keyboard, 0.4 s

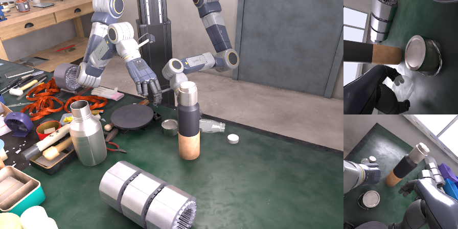R -104 481 858, 0 100 0, 62 0 -78, 73, tips 15 3 124, 24 91 125, 6 91 125, -10 40 66, -22 39 59. L 69 621 869, 58 81 -11, 17 0 98, 41, tips 15 -21 124, 24 -76 125, 7 -78 125, -10 -43 56, -22 -42 51. Camera 646, -3 55 84, 100 5 0

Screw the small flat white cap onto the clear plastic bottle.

L> f2 x14 thumb -1 18 5 index 1 -7 2 middle 0 -9 3
